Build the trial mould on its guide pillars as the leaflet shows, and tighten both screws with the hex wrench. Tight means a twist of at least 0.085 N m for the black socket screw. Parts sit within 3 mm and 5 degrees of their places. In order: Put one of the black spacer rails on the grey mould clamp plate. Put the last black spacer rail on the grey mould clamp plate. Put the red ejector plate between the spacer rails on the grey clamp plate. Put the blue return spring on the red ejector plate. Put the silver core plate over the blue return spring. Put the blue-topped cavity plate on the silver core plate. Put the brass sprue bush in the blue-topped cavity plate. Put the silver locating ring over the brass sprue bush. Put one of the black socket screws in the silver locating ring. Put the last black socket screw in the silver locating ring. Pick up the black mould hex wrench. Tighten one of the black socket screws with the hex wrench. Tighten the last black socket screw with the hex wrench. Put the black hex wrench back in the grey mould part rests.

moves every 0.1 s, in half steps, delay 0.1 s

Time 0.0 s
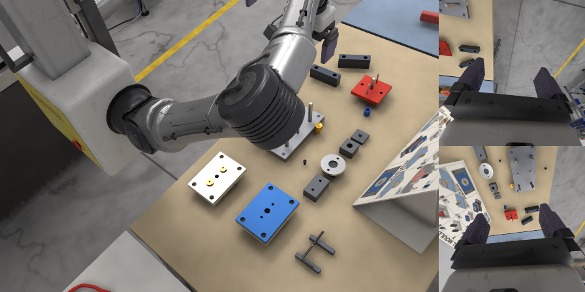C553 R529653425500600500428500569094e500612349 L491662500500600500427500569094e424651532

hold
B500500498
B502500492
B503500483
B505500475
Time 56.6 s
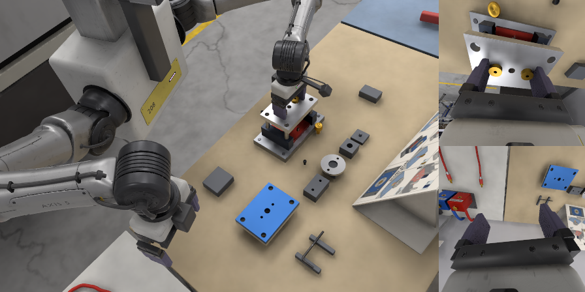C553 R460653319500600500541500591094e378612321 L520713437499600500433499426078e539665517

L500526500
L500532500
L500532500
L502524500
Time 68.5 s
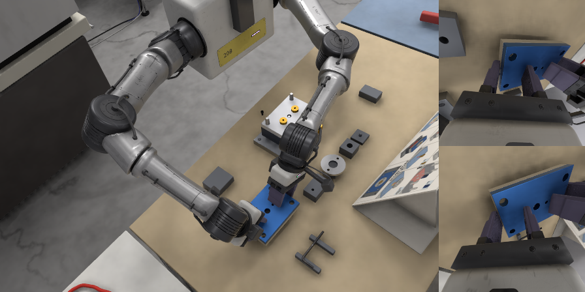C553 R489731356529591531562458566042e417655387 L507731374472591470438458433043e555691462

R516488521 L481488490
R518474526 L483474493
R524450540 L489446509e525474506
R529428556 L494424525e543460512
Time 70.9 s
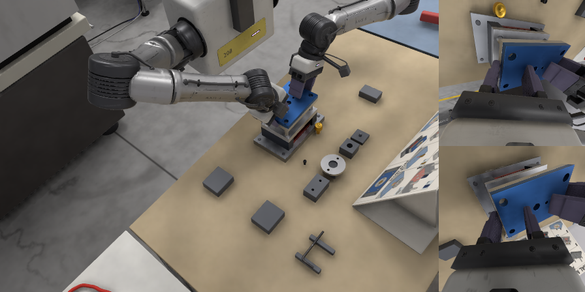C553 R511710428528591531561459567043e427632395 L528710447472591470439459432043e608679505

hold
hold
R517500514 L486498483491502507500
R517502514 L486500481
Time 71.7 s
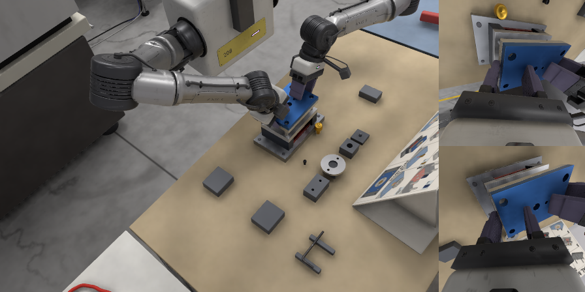C553 R511712428528591531562458567043e428632395 L529712446472591470438459433043e608681506

R515514515 L484512483
R516516517 L484512483
R516516517 L484514483
R515516515 L484514483
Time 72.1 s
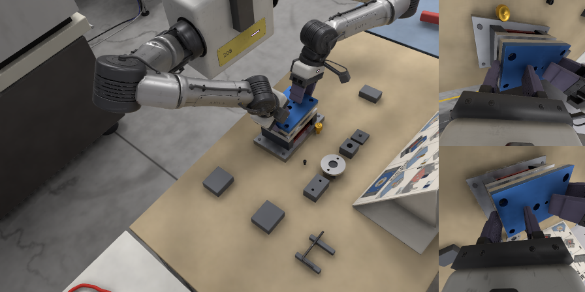C553 R511715428528591531562459567043e430633394 L529716446472591470439459433043e609683506

R515514515 L484514483
R516512517 L484510483
R516508517 L484504483
L484504483
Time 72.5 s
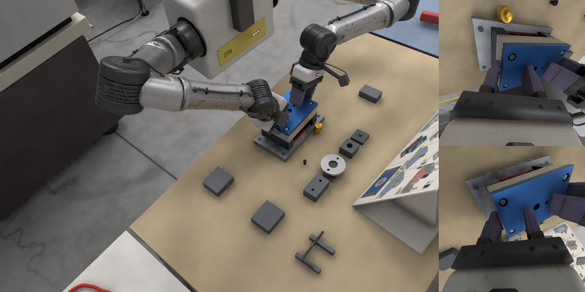C553 R511718428528591531562459567043e432634393 L529719446472591470438459433043e609685506

R516504517507500493500
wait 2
R513504511 L489504487
R507504507 L493504493
R500504500 L500504500
R495500492505500493500 L507500505
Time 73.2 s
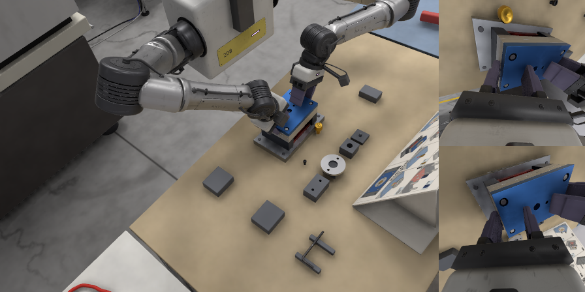C553 R511718427529590532561457566041e430635393 L529719446471590468439457433041e609686507

R493478491 L507488507
R491454491500500500500 L505472506498502500504
R482446480496502504500 L506462497504502500500
R467450463491504511500 L511462487512502497500
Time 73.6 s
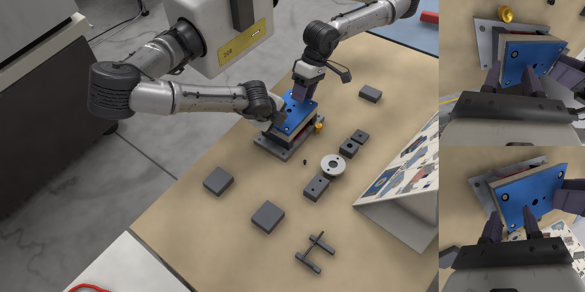C553 R510714426530590533561455566040e425636393 L530716448470589467439455435041e610685509

R444470441484506518500 L521476470529504491500
R427492422478506524500 L532492455545506486504
R416506411476508526500 L537508446553506483504
R413510409474508526500 L538516450551506483504
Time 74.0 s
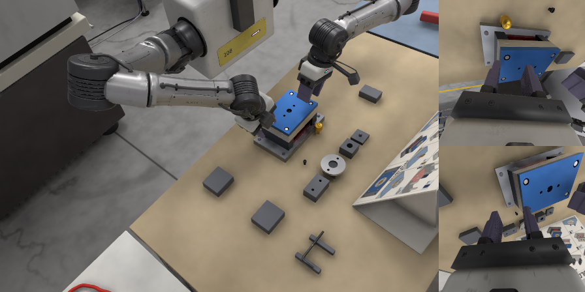C553 R497707412518596520569473568040e411633399 L536711440476597492434477428041e604677498

R420512417476508524500 L527522465537506487504
R433512430478508522500 L516522482519504492500
R453510452483506516500 L507516493508500495497
R475506472491502509500
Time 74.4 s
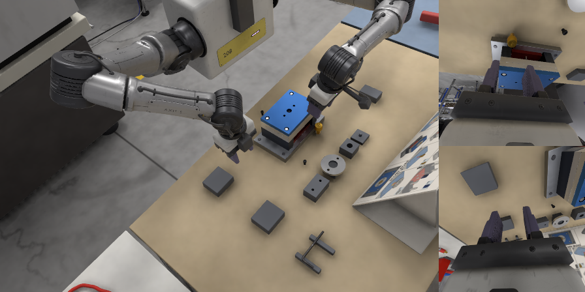C553 R482709397504600505575494566040e405633401 L540715434483597515431499428045e599677491

R489504487 L500502500
R497502494498500502500 L500502500500498500500
hold
hold
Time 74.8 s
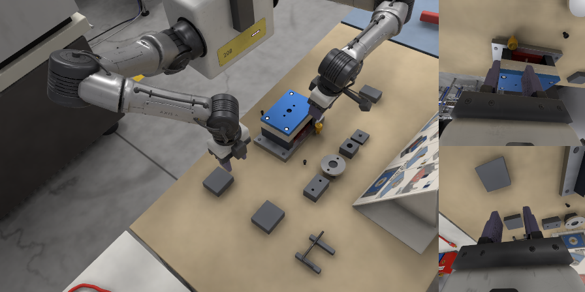C553 R479710393500600501575499566040e404633402 L541716434484597516431500427042e598677491

hold
hold
hold
L500496500502494498500
L502494500502486498500
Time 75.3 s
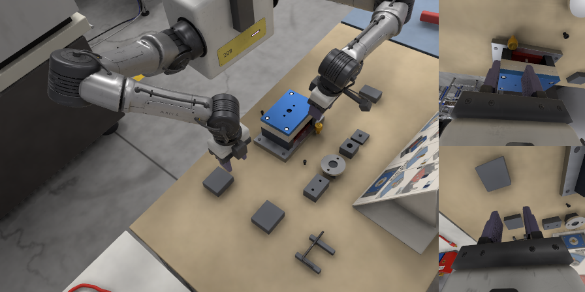C553 R479710393500600501575500566040e404632402 L541716434484597516433501426042e598677491

L502490500505466493500e500484502
L502490500507444489500e500474504
L500492498509428487500e498472502
L502496500513418487500e498476502
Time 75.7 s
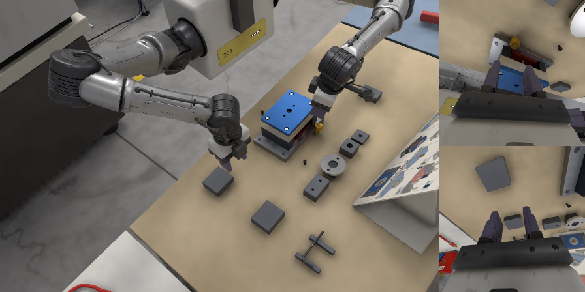C553 R479710393500600501575500566040e404633402 L541714433485598515458507409042e598674491

L502498500513412487500
L502500498511412485500
L502500498511410485500e496476500
L502500498511410487500
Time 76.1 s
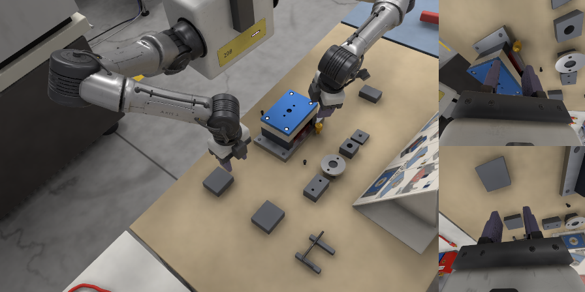C553 R479710393500600501575500566040e404633402 L541714433486598513523516404042e598669492

L502500500511412487500e496474502
L502500500511412487500
L502498498511410487500e494470503
L502500498511410487500
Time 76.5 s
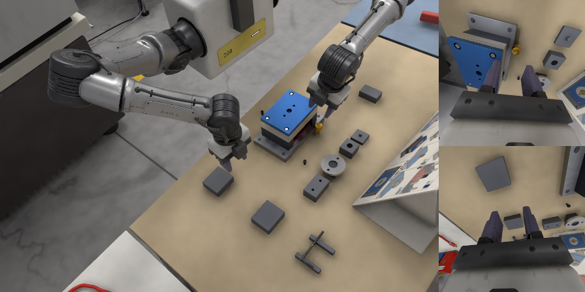C553 R479710393500600501575500566040e404632402 L542714433487598512583517448042e597662492

L502500498509410487500
L502500500509410487500e492468505
L502500500509410489500
L502500498507412489500
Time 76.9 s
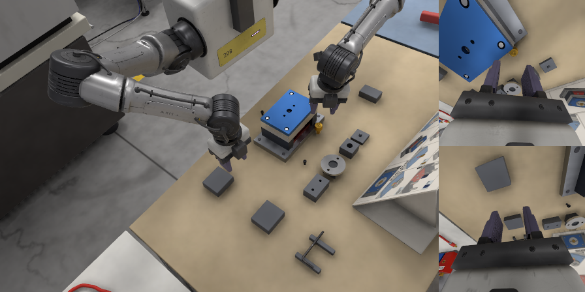C553 R479710393500600501575500566040e404633402 L542714433489599511599511504042e596657493

L502500498507414489500e490470503
L500500500507418489500
L500506500505436491500
L502518500504456496500
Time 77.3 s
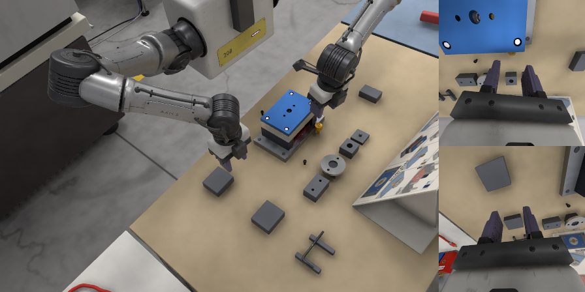C553 R479710393500600501575500566040e404632402 L542714432490599509579502562042e593651493

L502540500502476498500
L500560500500490500500e501526488
L498562500e501526488
L500548500
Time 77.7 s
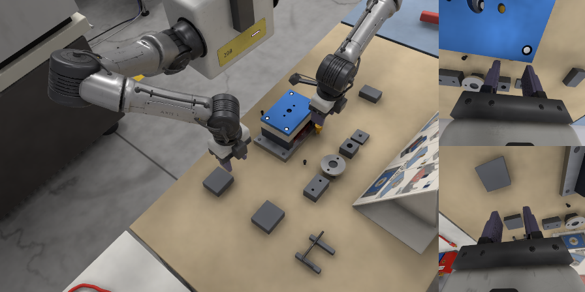C553 R479710393500600501575500566040e404633402 L543724432490599509568500574042e593653492

L502528500
hold
L500502500
hold
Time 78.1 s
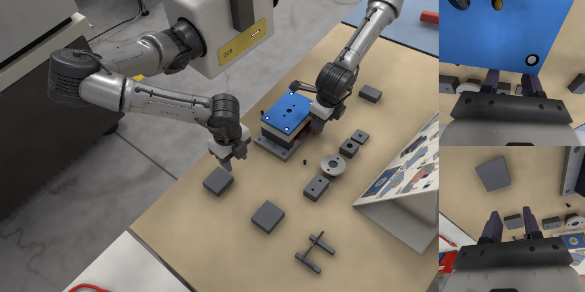C553 R479710393500600501575500566040e404632402 L543729432490599508568501573042e593657491

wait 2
L500506500500502498500
L500514498
L500518498
L500518498
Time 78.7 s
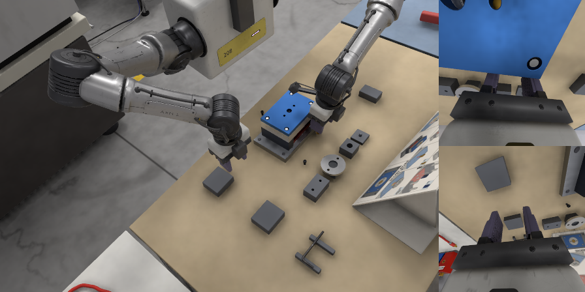C553 R479710393500600501575500566040e404632402 L543731432491599509569500573042e593658490

L500518500
L500518500
L500514500
L500508500
